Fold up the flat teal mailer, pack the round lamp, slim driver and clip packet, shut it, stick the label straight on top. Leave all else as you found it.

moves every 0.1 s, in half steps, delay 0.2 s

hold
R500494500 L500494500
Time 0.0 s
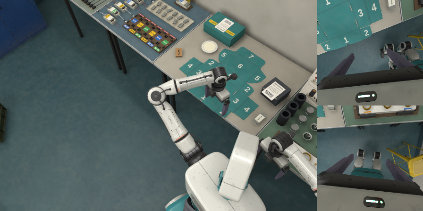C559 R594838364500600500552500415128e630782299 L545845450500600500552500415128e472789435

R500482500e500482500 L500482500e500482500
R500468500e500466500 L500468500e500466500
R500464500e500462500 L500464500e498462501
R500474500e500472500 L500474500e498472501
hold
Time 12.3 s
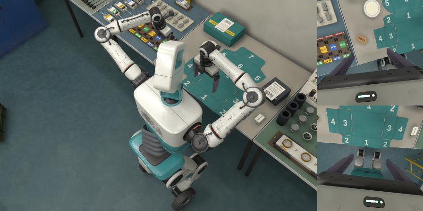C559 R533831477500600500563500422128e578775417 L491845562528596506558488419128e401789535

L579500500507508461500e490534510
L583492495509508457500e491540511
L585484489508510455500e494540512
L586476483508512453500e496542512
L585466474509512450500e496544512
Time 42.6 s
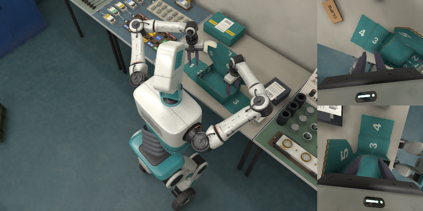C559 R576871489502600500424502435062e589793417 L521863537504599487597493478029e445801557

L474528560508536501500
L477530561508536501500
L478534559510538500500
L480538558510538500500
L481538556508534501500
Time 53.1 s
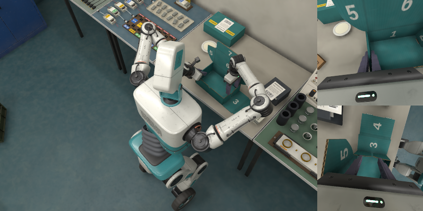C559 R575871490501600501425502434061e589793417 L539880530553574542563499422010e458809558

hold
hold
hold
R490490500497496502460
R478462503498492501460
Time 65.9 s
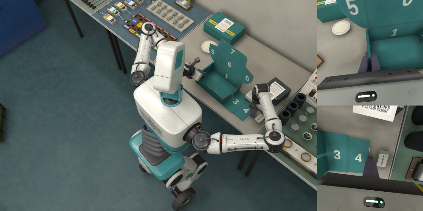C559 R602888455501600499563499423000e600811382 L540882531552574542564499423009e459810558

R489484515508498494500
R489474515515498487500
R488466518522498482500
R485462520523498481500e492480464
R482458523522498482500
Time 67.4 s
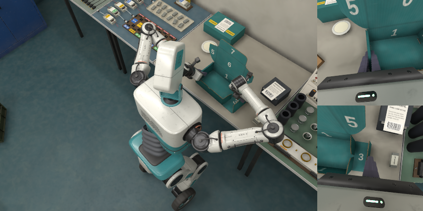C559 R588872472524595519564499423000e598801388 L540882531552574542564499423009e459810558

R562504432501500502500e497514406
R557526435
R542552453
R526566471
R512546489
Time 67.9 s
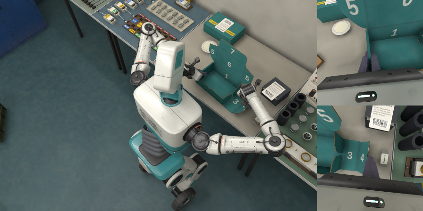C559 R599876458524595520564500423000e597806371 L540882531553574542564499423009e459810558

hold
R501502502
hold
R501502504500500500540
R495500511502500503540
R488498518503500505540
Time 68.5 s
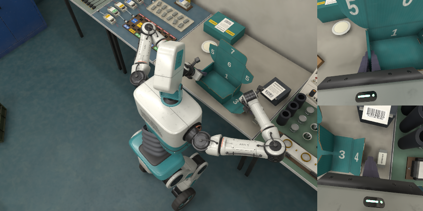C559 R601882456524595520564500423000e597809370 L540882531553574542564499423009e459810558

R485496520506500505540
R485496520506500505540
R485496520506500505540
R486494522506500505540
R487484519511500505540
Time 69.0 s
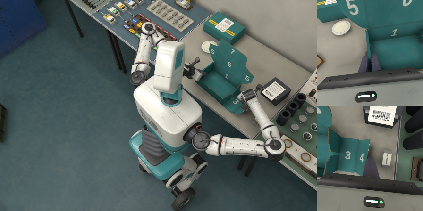C559 R597881461520595524564506423000e598809371 L540882531553574542564499423009e459810558

R487474519516500506540
R485472523522502507536
R481474528523502508500
R477478533524502510500e494500477
R472480537527502510500e494502477
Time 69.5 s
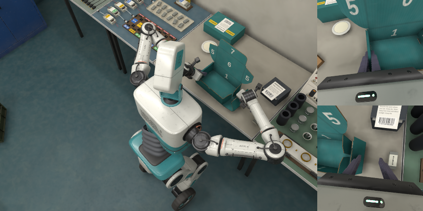C559 R593875466516591537562520424069e597810368 L540882531553574542564499423009e459810558

R470484541528504512500e497514485
R467490543526504513500e500518493
R466496546524502510500
R465500547523504508500
R460498548521504509500
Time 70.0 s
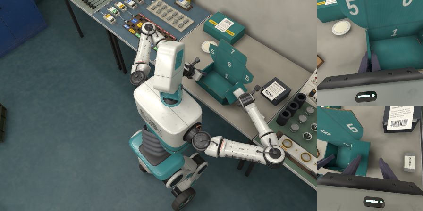C559 R585870476509581559557544431070e596812364 L540882531553574542564499423009e459810558

R464498545517504507500
R476500529511502505500
hold
hold
hold
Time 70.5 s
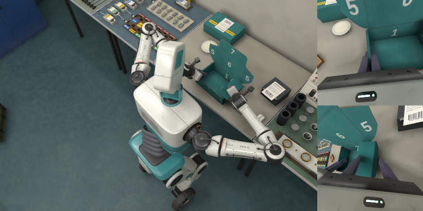C559 R576869486507571570552558437070e598816368 L540882531553574542564499423009e459810558

hold
hold
R504504502
R504506502
hold
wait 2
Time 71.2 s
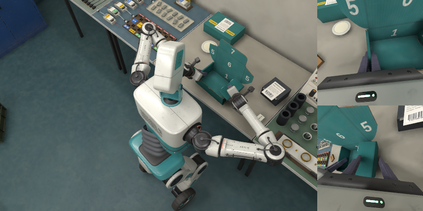C559 R577869485506571570552558437070e598816368 L540882531553574543564499423009e459810558

R497502507495500496482
R494502512491500491500
R490502517489500488500
R488504518491502487500
R488508518489504481500
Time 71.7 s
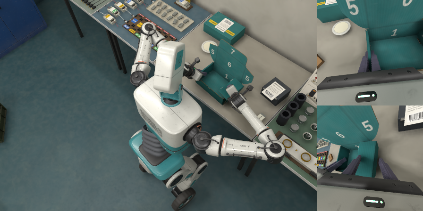C559 R576869487509573567554553435055e599814374 L540882531553574543564499423009e459810558

R490512517486506473500e503472586
R492514513484506470500e495468597
R496516508480504468500e490470596
R499520506480502468500e481476597
R501522504480502468500e477478592
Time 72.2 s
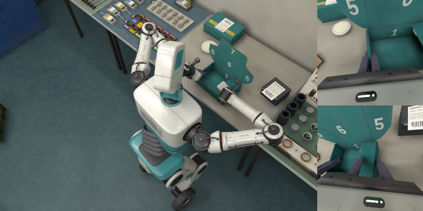C559 R573871490529577557561531427052e599807397 L540882531553574543564499423009e459810558

R504526499478502469500
R507528495475500469500
R510530490473500472500
R512532486471502476500
R510522490481500487500
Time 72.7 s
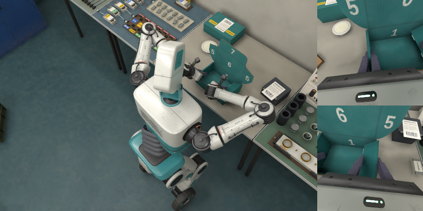C559 R573876490551574543564500423052e593803416 L540882531553574543564499423009e459810558

hold
hold
hold
R503504500498500501460
R501504502498500501460
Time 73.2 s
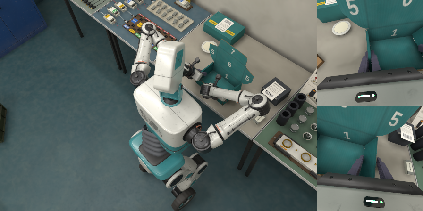C559 R574880488560573533563483424052e590803424 L540882531553574543564499423009e459810558

R501502502500500500460
R503502500499500498460
R501504502498500501490
R495506511497500500490
R495506511497500500490
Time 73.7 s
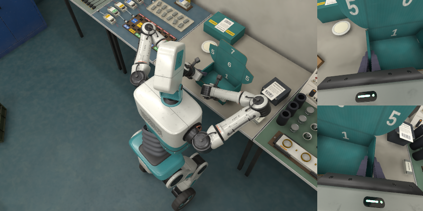C559 R575880487559573533563484424019e590802422 L540882531553574542563499423009e459810558

R496508508506500505491
R498508504514500512490
R500512503515500514492
R501512502514500512493
R502512499507502507494
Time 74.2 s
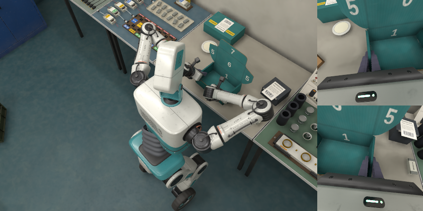C559 R575880487553574541564497423012e594805415 L540882531553573543564499423009e459810558

R502510499500502503494
R501510502497500502495
R501510502498500501495
hold
hold
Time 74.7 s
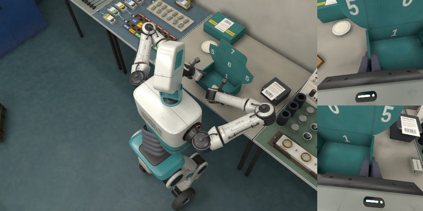C559 R575880487552574544563501423009e595806413 L540882531553573543564499423009e459810558

hold
R501508502501498504500
hold
hold
L501502502500500500500
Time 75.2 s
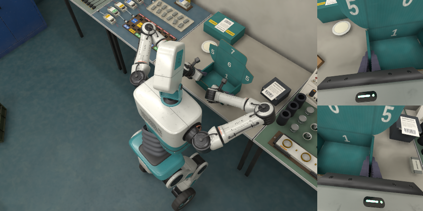C559 R575880487552574543563500423008e595805413 L540882531553573543564499423009e459810558

hold
hold
R500508500
L501502502500500500515
hold
hold
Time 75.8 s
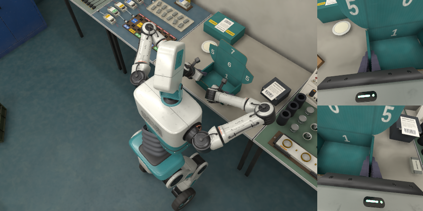C559 R575880487552574543564500423008e595805413 L540882531553573543564499423009e459810558

hold
hold
hold
hold
L500506500497500502500
L500512500495500503500
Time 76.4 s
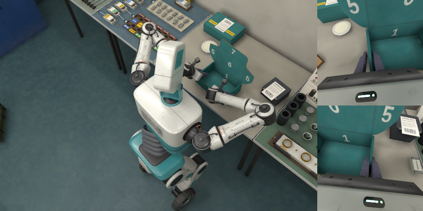C559 R576880487552574544564501423008e595805412 L540882531553573543564499423024e459810558

L501506502495500503500
L501492502496500505500
L503466500494500509500
L500440500489500515500
L500426500487500519500
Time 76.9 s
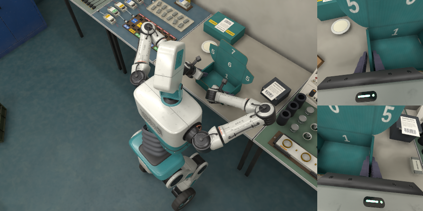C559 R576880487552574544564501423008e595805412 L540880531549578539564499423024e458807558

L500426500487500519500
L499450498490500514500
L499482498
L500500500
hold
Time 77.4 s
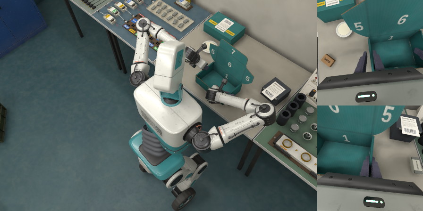C559 R576880487552574544564501423008e595805412 L540865531538587532564500423024e455799556

hold
hold
hold
L499500498
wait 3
L535496473491502501476
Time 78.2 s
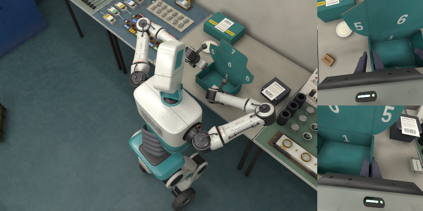C559 R576880487552574544564501423008e595805412 L539865530538587532564500423024e455798556

L569492446483504504500e573484482
L583492434480504507500e586484476
L582492432479504505500e581490472
L580496433478504503500
L580500433478504503500
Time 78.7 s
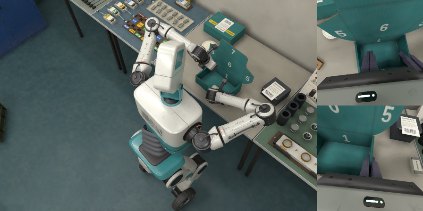C559 R576880487551574544564501423008e595805412 L553863519535591521562493422000e468796552

L577508433479504505500
L576512431479502505500
L575516430479502505500
L571514435481504504500
L545510460488502501500
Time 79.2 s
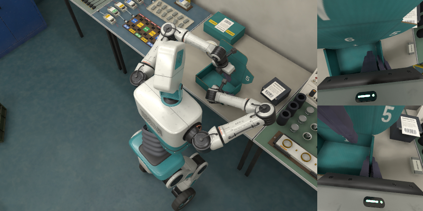C559 R575880487551574544564501423008e595806412 L576865498530595499561480423000e493800541

L515504487
hold
L500500503
hold
hold
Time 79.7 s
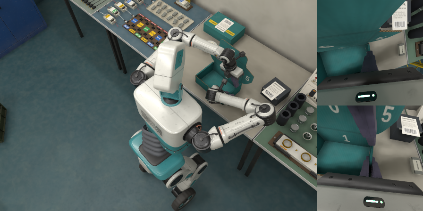C559 R575880487551574544564501423008e595806412 L582866493529595494560477424000e498803537

hold
L501500502
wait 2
R500508500
hold
R500508500500500503509 L500506500
R500510500 L500516500
R500512500 L500522503
L500522503
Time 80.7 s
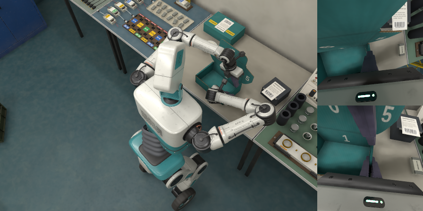C559 R575880487551574544564502423008e595806412 L582866493529595494560477424000e498803537

R500510500500500503509 L500524503
L500532503
L498540504
L498546504
L498548504
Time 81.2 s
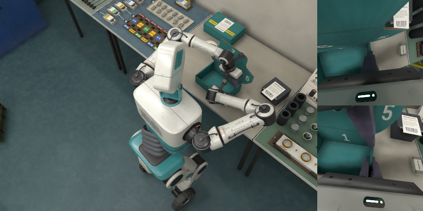C559 R575882487551574544564502423010e595806412 L582869493531595493560475424000e498805539

L498548504
R501500502500500500500
hold
hold
R501500502500500500516
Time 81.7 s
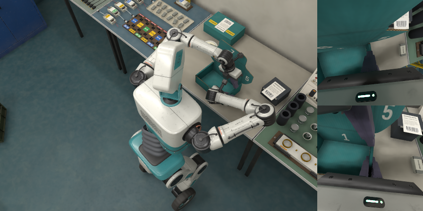C559 R575882487551574544564502423009e595807412 L582869493532595493560474424000e497805539

hold
hold
hold
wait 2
R505502504 L500548503
hold
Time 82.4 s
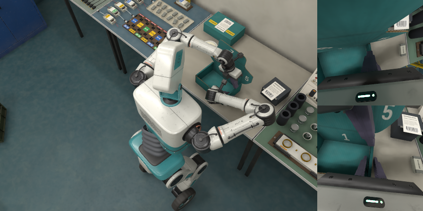C559 R575882487551574544564501423025e595806412 L581869494532595492559474424000e497805539

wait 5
R506502501
hold
hold
hold
R504482502496500505529 L500518503502500506540
R504460502491500511500 L496490508502500506540e499484496
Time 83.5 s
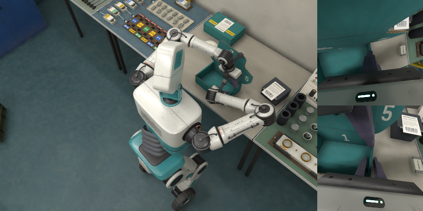C559 R575881487551574544564501423025e595806412 L582869494532595492559474424000e497805539

R503448500484500519500 L477468526503500505540
R500446500476500525500 L455452547504500502540
R500448500474500529500 L436468562502500503540
R505454494474500529500 L429490573502500506540
R524466471479500525500 L426502575501500509540
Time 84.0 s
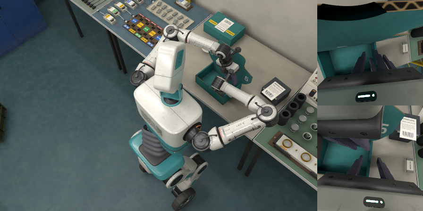C559 R576868487536588530564500423054e595798406 L573862503528596494560478423052e489801544

R543478447483500522500 L426502575501500509540
R561492430486500518500 L424500573500500507536e423502533
R569502421486498515500 L423500574500500507500
R571506417486498515500 L424500576503500508500
R571508417488500514500 L426502575503500508500
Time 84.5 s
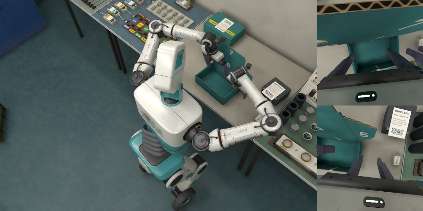C559 R586863475519597516564501423054e597798395 L554862521523597495561481423128e472802553

R569516421486500512500 L426500575501500509500
R566528426485500513500e499520454 L424500576501500509500
R558550437486500515500e501522470 L425502578503500508500e430508505
R549562448488500514500 L431502579503500508500e440504501
R528544470 L449502588501500509500
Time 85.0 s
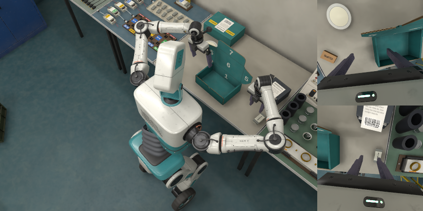C559 R606869453503600503565501424054e598807375 L532862544516599496562487423128e448806558

R510516490496500501500 L474506595501500509500
L510508593503500510500
L545510588504500509500
L570512578503500508500
L579514569505500507500
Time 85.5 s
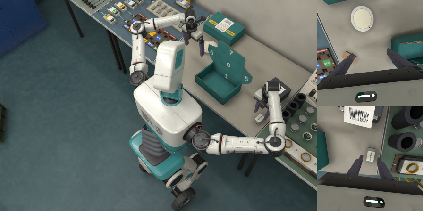C559 R610875449500600499565500424054e598809375 L527863566509600497563492423128e446807558

L578522565503500505500
L574530560503500505500
L563544551503498505500
L552554539505498504500
L534544527505500504500
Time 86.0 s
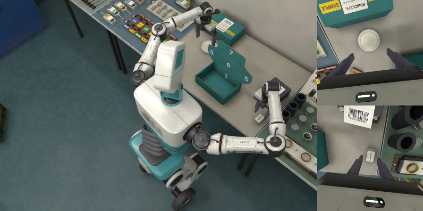C559 R610875449500600499565499424054e598809375 L546869584502600497563496422128e475809553

L519524513
L511508505
hold
hold
hold
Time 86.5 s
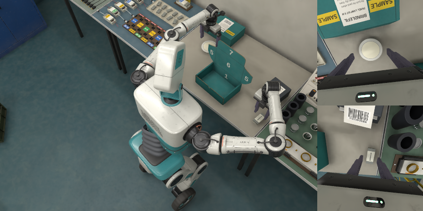C559 R610875449500600499565500424054e598809375 L552877589500600499563499423128e492814545

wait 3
R497498500
hold
R497498500
L502500499
hold
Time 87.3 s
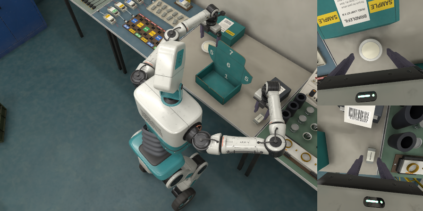C559 R610875449500600499565500424054e598809375 L553876589500600500563500423128e492814545

L500504500
L499526498
L499550496502500499500
L500552497
L500540500
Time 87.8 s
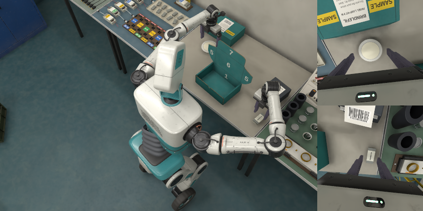C559 R609875448500600499565500424054e598809375 L553880588500600500563500423128e490816547

L502522499
hold
hold
hold
L500500500500500500474
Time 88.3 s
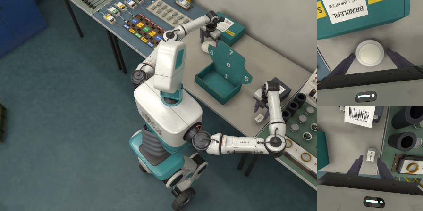C559 R609875448500600499565500424054e598809375 L553887588500600500563500423128e489819548

hold
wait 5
L500500500500500500494
hold
hold
L498474497
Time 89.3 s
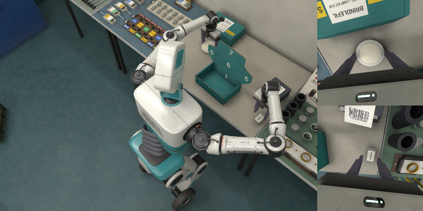C559 R609875448500600499565500424054e598809375 L553887588500600500563500423107e489819548

L494446492
L479422478
L463418462
L442432450e411458534
L427452442e397470531
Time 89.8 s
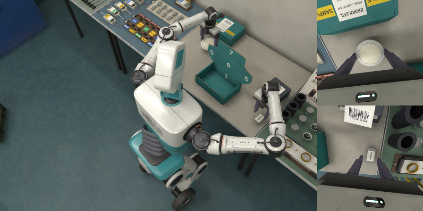C559 R610875449500600499565500424054e598809375 L550875585501600501563500423107e484813550

L416470437e395480525
L414482434
L417486429
L429486421
L461488410
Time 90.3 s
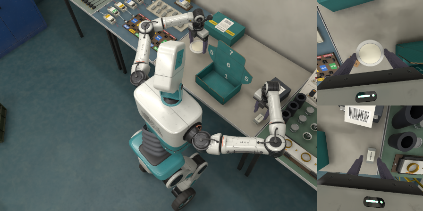C559 R609875449500600499565500424054e598809375 L529865569501600501563500423107e457806557

L497492402
L533496405e543482494
L560500411e569478490
L573502416e583480485
L575502420
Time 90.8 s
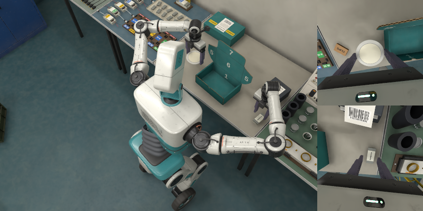C559 R609875448500600499565500424054e598809375 L529863542500600501563501423107e455803557

L574502421
L574502421
L572500425499500498500
L565500432
L542500455
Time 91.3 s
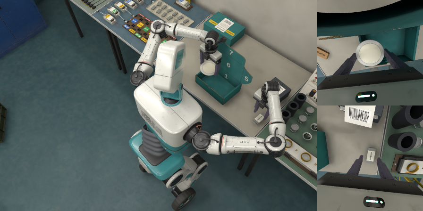C559 R609875449500600499565499424054e598809375 L549863521500600501563501423107e480800549

L519500482
L505500497
hold
L500498500
hold
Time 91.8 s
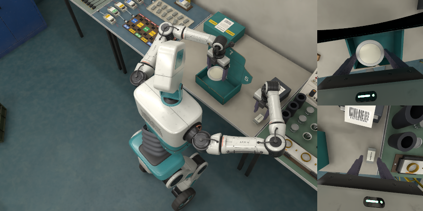C559 R609875449500600499565500424054e598809375 L555864515500600500563500423107e486800546

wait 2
R503530498503502500500 L501534502e501508502
R504560495 L502570506
R502564496500502500500 L503590505
R502546499 L503588505
R500524500 L502568503
